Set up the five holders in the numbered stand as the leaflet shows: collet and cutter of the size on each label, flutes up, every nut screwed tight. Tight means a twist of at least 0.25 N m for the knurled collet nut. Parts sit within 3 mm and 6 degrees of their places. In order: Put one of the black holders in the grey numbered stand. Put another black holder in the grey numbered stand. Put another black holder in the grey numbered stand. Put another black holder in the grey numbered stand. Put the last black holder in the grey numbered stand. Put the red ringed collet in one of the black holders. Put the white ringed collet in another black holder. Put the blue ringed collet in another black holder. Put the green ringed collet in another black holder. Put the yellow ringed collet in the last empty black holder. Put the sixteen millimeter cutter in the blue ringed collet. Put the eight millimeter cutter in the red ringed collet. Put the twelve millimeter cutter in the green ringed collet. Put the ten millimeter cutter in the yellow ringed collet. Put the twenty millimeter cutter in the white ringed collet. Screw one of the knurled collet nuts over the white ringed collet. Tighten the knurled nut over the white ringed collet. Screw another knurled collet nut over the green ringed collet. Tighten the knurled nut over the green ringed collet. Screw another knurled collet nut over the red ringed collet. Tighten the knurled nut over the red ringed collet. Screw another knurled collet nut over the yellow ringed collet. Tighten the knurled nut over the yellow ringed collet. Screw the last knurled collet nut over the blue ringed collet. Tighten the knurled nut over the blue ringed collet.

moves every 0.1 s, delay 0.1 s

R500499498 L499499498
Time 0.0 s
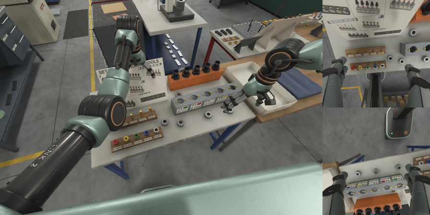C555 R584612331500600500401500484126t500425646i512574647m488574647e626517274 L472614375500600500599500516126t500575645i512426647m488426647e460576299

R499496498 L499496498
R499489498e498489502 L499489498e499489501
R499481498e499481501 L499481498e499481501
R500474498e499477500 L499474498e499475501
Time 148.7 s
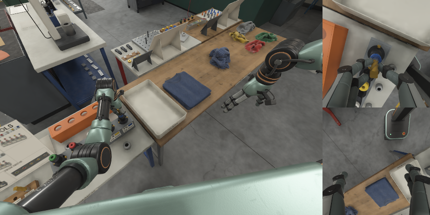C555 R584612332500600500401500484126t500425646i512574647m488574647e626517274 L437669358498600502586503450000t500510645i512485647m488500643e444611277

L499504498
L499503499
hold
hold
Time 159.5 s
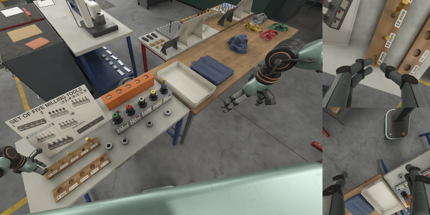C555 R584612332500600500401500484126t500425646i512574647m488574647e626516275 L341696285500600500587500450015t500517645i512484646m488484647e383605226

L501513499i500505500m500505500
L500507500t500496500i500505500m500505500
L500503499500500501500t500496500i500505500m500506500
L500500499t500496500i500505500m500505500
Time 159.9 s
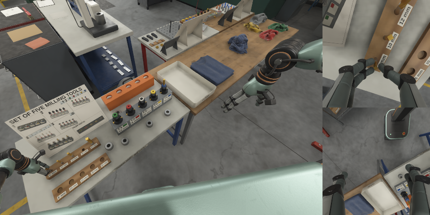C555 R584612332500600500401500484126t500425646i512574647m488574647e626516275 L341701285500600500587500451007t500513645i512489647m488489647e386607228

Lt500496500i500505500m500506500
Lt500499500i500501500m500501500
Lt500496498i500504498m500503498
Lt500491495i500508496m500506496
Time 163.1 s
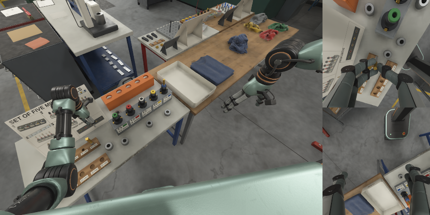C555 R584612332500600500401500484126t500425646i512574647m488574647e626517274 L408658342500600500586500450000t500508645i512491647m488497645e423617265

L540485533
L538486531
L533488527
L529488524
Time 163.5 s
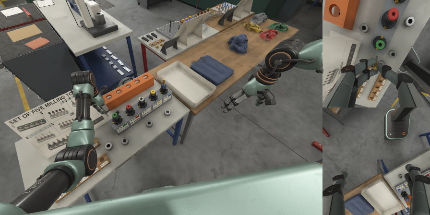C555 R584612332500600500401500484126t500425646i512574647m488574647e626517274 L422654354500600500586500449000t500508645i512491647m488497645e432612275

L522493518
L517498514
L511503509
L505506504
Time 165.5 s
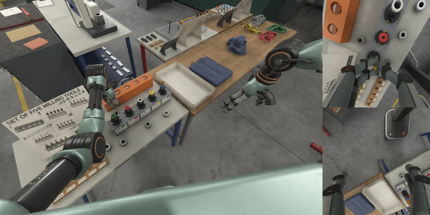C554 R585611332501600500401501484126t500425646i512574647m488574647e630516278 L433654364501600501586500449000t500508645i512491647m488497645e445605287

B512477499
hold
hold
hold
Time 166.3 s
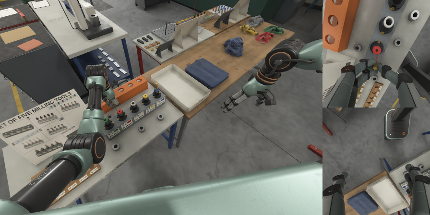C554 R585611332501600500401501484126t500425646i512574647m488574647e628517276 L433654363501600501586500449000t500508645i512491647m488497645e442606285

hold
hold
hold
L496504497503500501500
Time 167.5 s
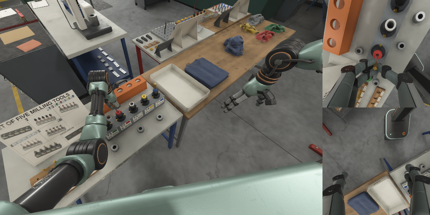C555 R584612332500600500401500484126t500425646i512574647m488574647e626517274 L431658362496600507586507449000t500508645i512491647m488497645e441609279

hold
hold
hold
hold
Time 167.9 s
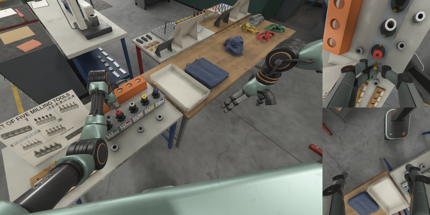C555 R584612332500600500401500484126t500425646i512574647m488574647e626517274 L431658362496600507586507449000t500508645i512491647m488497645e441609279

L499500499
L500501500
L501503500500500499500
L502504501
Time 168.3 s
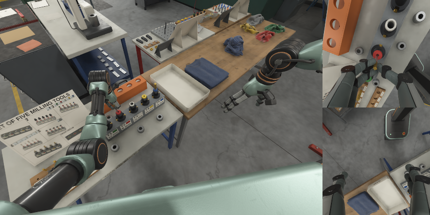C555 R584612332500600500401500484126t500425646i512574647m488574647e626517274 L432659363496600507586506449000t500508645i512491647m488497645e441609280

L501504501
R499499498 L501504500
L500505498
L499505498
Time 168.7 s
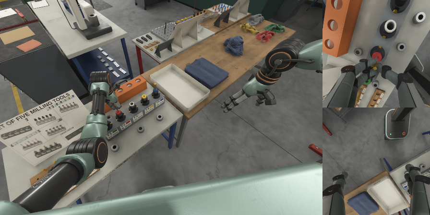C555 R584612332500600500401500484126t500425646i512574647m488574647e626517274 L432661363497600506586506449000t500508645i512491647m488497645e441608280

L499504499
L499505499t500498499i500508496
L499505498
L499505498
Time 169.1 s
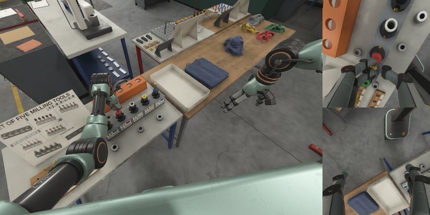C555 R584612332500600500401500484126t500425646i512574647m488574647e626517274 L432663363497600507586506449000t500509645i512492646m488497645e441608280

L499504499
L499504499
L499504499
L499505498
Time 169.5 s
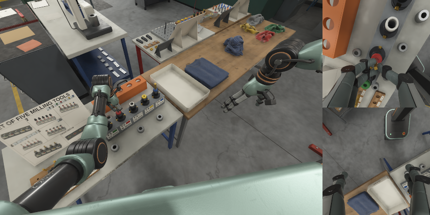C555 R584612332500600500401500484126t500425646i512574647m488574647e626517274 L432665363497600507586506449000t500509645i512492646m488497645e441609280

L499505498
L499505499
L499505499
L499505499
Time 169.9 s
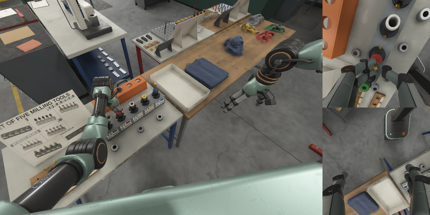C555 R584612332500600500401500484126t500425646i512574647m488574647e626517274 L432668364497600506586506449000t500509645i512492646m488497645e441609280

L499505498
L500504498
L500504498
Lt500496499i500506498
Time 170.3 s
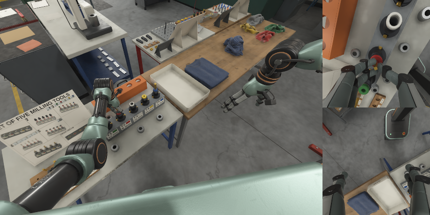C555 R584612332500600500401500484126t500425646i512574647m488574647e626517274 L432671363497600507586506449000t500509645i512492646m488497645e441609280

hold
Lt500495498i500507497m500501500
Lt500494497i500509496m500502499
Lt500495498i500507497
L499500499t500499500i500502500m500501500
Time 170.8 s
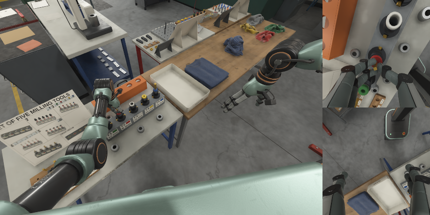C555 R584612332500600500401500484126t500425646i512574647m488574647e626517274 L432671363497600507586506449000t500508645i512492646m488498644e441609280

Lt500501500i500499500m500499500
Lt500503500i500498500m500497500
Lt500504500i500497500m500495500
Lt500505500i500496500m500494500
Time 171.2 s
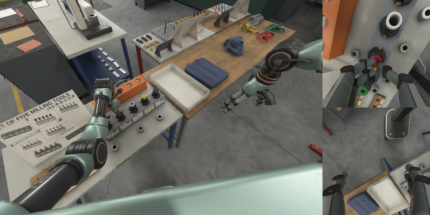C555 R584612332500600500401500484126t500425646i512574647m488574647e626517274 L432671363497600506586506449001t500511645i512490647m488496644e441609280

Lt500505500i500494500m500491501
Lt500504500m500491502
Li500497500
Lm500496501
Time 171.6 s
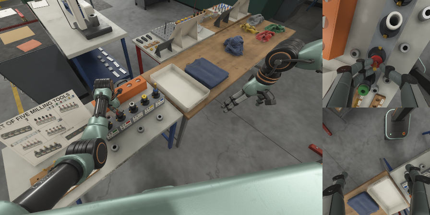C555 R584612332500600500401500484126t500425646i512574647m488574647e626517274 L432671363497600507586506449013t500516645i512485647m488487646e441609280

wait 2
L499498499
hold
L499496498t500503500i500498500m500497500
L499490498
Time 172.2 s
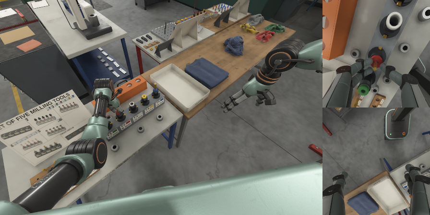C555 R584612332500600500401500484126t500425646i512574647m488574647e626517274 L432671363497600507586506449015t500517645i512484647m488485646e441609280

L499482498
L498473498
L495470495
L488478489499500499500
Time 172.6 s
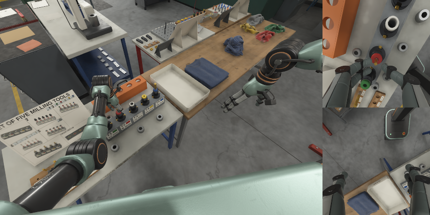C555 R584612332500600500401500484126t500425646i512574647m488574647e626517274 L432664363497600507586506449020t500519645i512482647m488482646e441609280

L479492481
L469503474
L463510468
L460513465499500499500
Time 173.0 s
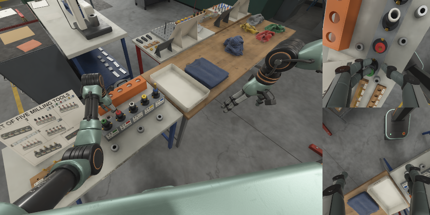C555 R584612332500600500401500484126t500425646i512574647m488574647e626517274 L422660355498600506586505449020t500519645i512482647m488482646e433615272

L457514463
L456514463499499500500
L458514464499499500500
L458515464
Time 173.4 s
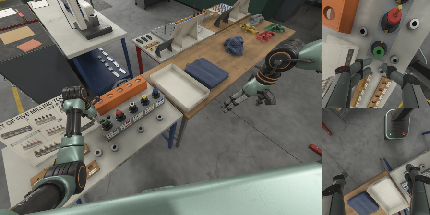C555 R584612332500600500401500484126t500425646i512574647m488574647e626517274 L407665342498600505586504450020t500519645i512482647m488482646e423619262

L457515463499500499500
L457514463499500499500
L456514463
L457514463499500500500
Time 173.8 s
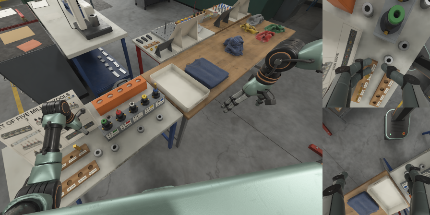C555 R584612332500600500401500484126t500425646i512574647m488574647e626517274 L388672325499600503587502450020t500519645i512482647m488482646e404618244

L458514463
L458514464499499499500
L458514464
L460513466
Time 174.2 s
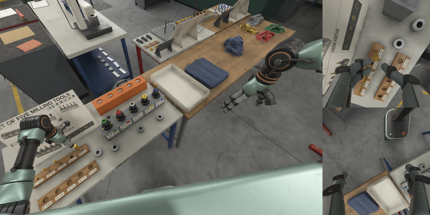C555 R584612332500600500401500484126t500425646i512574647m488574647e626517275 L370678311500600502587501451020t500519645i512482647m488482646e391612232

L464512468499500500500
L468511471
L474509476
L481510482
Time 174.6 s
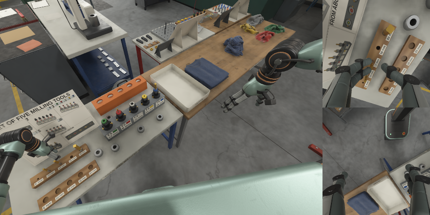C555 R584612332500600500401500484126t500425646i512574647m488574647e626517275 L357683300500600501587500451020t500519645i512482647m488482646e386607227

L487511487
L493511493
L497508497500500500500
L500504499
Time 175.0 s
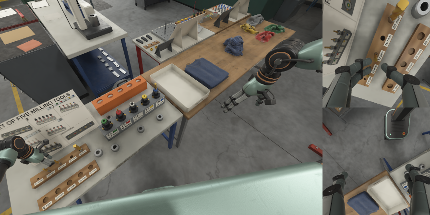C555 R584612332500600500401500484126t500425646i512574647m488574647e626516275 L351688294500600501587500451020t500519645i512482647m488482646e384606225

hold
hold
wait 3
L501499500
hold
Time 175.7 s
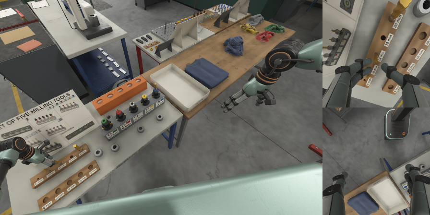C555 R584612332500600500401500484126t500425646i512574647m488574647e626516275 L351689294500600501587500451020t500519645i512482647m488482646e385606226

hold
hold
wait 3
L501505498
L501511498
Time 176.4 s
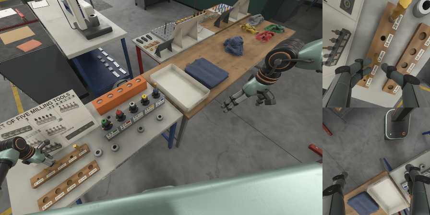C555 R584612332500600500401500484126t500425646i512574647m488574647e626516275 L351690294500600501587500451020t500519645i512482647m488482646e385607226

L501517498499500500500
L500518499
L500517499
L500514499t500497500i500504500m500503500
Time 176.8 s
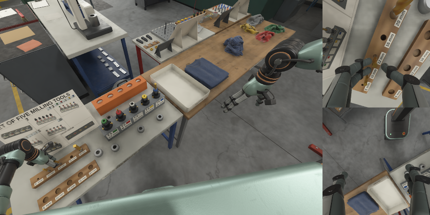C555 R584612332500600500401500484126t500425646i512574647m488574647e626516275 L351697294501600500587499451020t500519645i512482647m488482646e389610230

L501510499t500496500i500505500m500504500
L500506499t500496500i500505500m500504500
L500502499t500496500i500505500m500504500
Lt500496500i500505500m500504500
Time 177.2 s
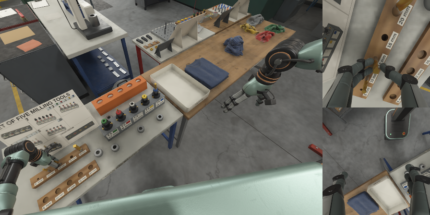C555 R584612332500600500401500484126t500425646i512574647m488574647e626516275 L351701294500600500587500451012t500516645i512487647m488485646e390611232

Lt500496500i500505500m500504500
Lt500496500i500501499m500504500
Lt500501500i500500499m500504500
Lm500504500
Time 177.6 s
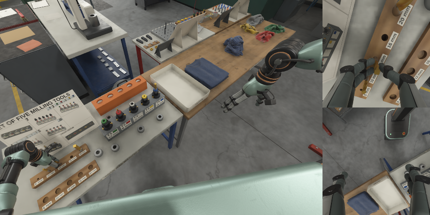C555 R584612332500600500401500484126t500425646i512574647m488574647e626516275 L351701294500600500587500451006t500512646i512488647m488490646e390611232

Lm500505500
Lt500499500m500499500
Lt500494498i500504499m500502499
Lt500490496i500507497m500504497
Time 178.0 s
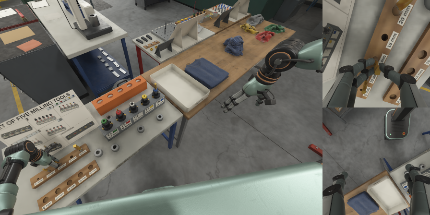C555 R584612332500600500401500484126t500425646i512574647m488574647e626516275 L351701294500600500587500451006t500514645i512488647m488493646e390611232

L500498499t500495498i500505498m500503499
L500491499t500496499i500506498
L500481499
L502467501i500507498m500501500
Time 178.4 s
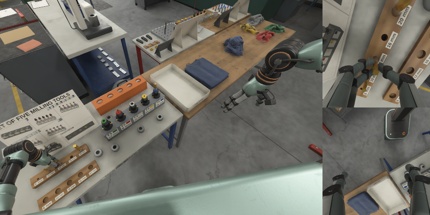C555 R584612332500600500401500484126t500425646i512574647m488574647e626516275 L351699294500600500587500451002t500511645i512488647m488496645e390610231

L505458503t500495498i500508497m500502499
L513456510501500501500t500494498i500509497m500503499
L522459517t500492496i500510496
L531468525501500500500t500491496m500503498
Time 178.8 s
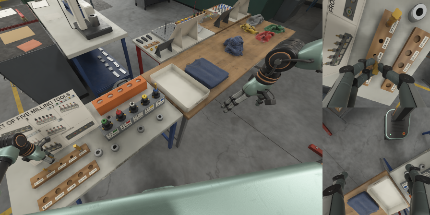C555 R584612332500600500401500484126t500425646i512574647m488574647e626516275 L356680298499600501587501451000t500510645i512489647m488498644e384605225

L537474531501500500500t500491496i500512495m500503498
L541478534501500500500
L541478534501500500500t500491496i500513495m500503499
L542478534501500501500
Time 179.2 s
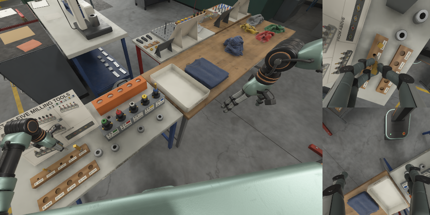C555 R584612332500600500401500484126t500425646i512574647m488574647e626516275 L370672310499600502587502451000t500509644i512489647m488499643e389610230

L541478533501500501500
L542478534502500500500
L541478534
L541479533501500501500
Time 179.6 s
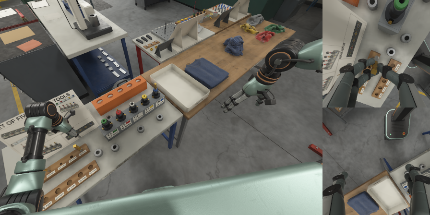C555 R584612332500600500401500484126t500425646i512574647m488574647e626516275 L387663325498600504587504451000t500509644i512489647m488500643e401617243

L540479533501500501500
L539480532
L535482529501500500500
L531487525501500501500
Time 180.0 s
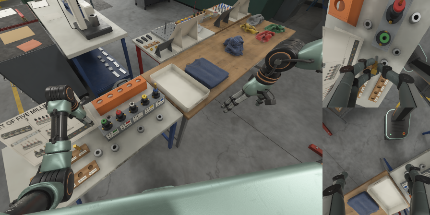C555 R584612332500600500401500484126t500425646i512574647m488574647e626516274 L403655338497600505587505451000t500509644i512489647m488500643e417619258

L526494520501500501500i500514494
L518505513
L510513508501500500500
L503514503
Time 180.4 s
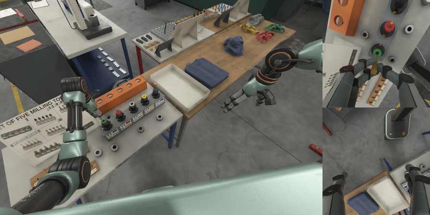C555 R584612332500600500401500484126t500425646i512574647m488574647e626517274 L413654346496600506587506451000t500509644i512489647m488500643e427617267

L501510500
hold
L499501498
hold
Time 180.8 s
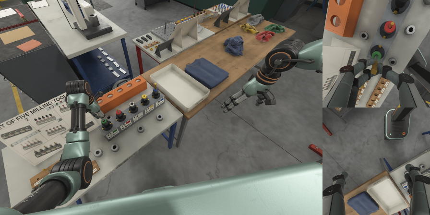C555 R584612332500600500401500484126t500425646i512574647m488574647e626517274 L414658347496600506587507451000t500509644i512489647m488500643e429617267

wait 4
L498499499
hold
Lt500492497i500515493
L500499498
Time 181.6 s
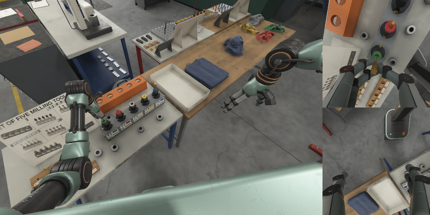C555 R584612332500600500401500484126t500425646i512574647m488574647e626517274 L413658347496600506587507451000t500509644i512489647m488500643e429617267

hold
hold
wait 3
L499500499
L500502500499500500500
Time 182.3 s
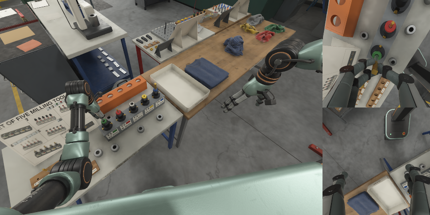C555 R584612332500600500401500484126t500425646i512574647m488574647e626517274 L413658347496600506587507451000t500510645i512489647m488500643e429617266

L500504500498500499500
L500504500
L499504499499500500500
L499504499
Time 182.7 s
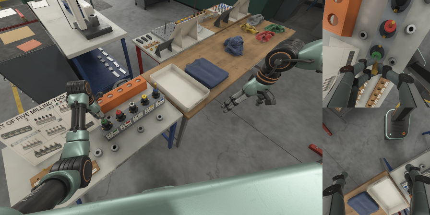C555 R584612332500600500401500484126t500425646i512574647m488574647e626517274 L413660347497600504587505451000t500510645i512489647m488500643e429617267

L499504499
L499504499
L499505498
L499505498
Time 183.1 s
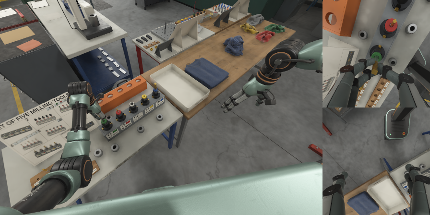C555 R584612332500600500401500484126t500425646i512574647m488574647e626517274 L413662347496600504587505451000t500510645i512489647m488500643e429617268

L499505499
L500504499
L500504499
L500505499
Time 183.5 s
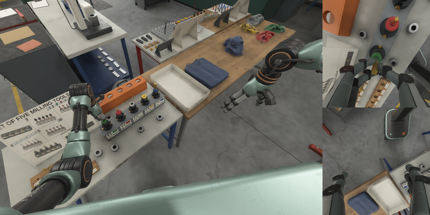C555 R584612332500600500401500484126t500425646i512574647m488574647e626517274 L414665347496600504587505451000t500510645i512489647m488500643e429617267

L499505498
L499504498
L499504499
L499504499
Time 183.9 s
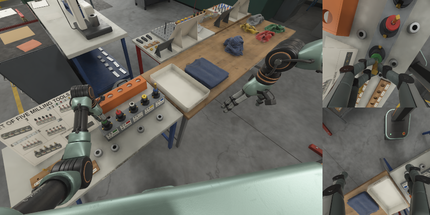C555 R584612332500600500401500484126t500425646i512574647m488574647e626517274 L413667347496600504587505451000t500510645i512489647m488500643e429617267

L500504499
L500505498
L500505498
L499504499
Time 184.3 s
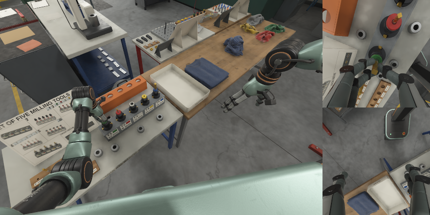C555 R584612332500600500401500484126t500425646i512574647m488574647e626517274 L414669347496600504587505451000t500510645i512489647m488500643e430617267

L499503499
hold
hold
Lt500496499i500508497m500501500
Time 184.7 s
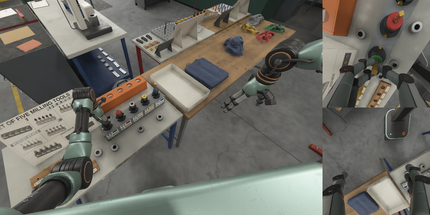C555 R584612332500600500401500484126t500425646i512574647m488574647e626517274 L413670348496600504587505451000t500510645i512489647m488500643e429617267

Lt500499500i500500501m500501500
L499500499t500502500i500498500m500498500
Lt500503500i500497500m500497500
Lt500504500i500497499m500495500
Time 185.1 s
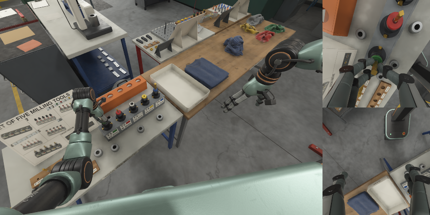C555 R584612332500600500401500484126t500425646i512574647m488574647e626517274 L413671348496600504587505451001t500511645i512487647m488499644e429617267

Lt500507500i500493499m500488501
Li500495500m500487502
Li500497500m500489502
Lm500493502
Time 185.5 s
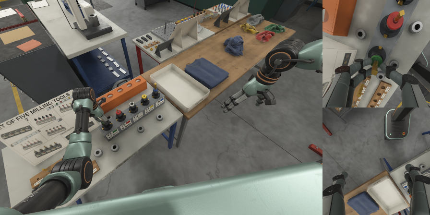C555 R584612332500600500401500484126t500425646i512574647m488574647e626517274 L413671347496600504587505451016t500518645i512482646m488488645e430617267

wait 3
Lm500499500
L499498499
L499494498
L500486498
